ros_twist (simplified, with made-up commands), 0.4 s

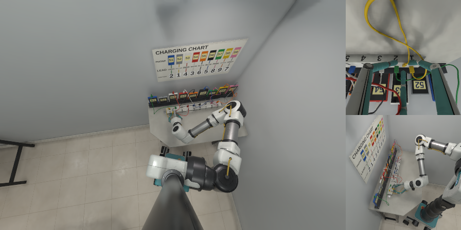R 449 86 51, 71 26 -65, 1 93 38, 31, tips 0 -26 201, 20 9 200, -16 9 200. Base. Camera 38 7 1078, 35 7 -93, 20 -98 0

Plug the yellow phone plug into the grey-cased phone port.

twist: {linear: {x: -0.016, y: -0.005, z: 0.003}, angular: {x: -0.01, y: 0.02, z: 0.00}}
gripper: {position: 0.025}
thumb: {thumb_x: 0.000, thumb_y: 0.016, thumb_z: -0.004}
index: {index_x: -0.006, index_y: 0.001, index_z: -0.001}
middle: {middle_x: 0.000, middle_y: 0.000, middle_z: 0.000}
cmd_vel: {linear: {x: 0.000, y: 0.000}, angular: {z: 0.000}}
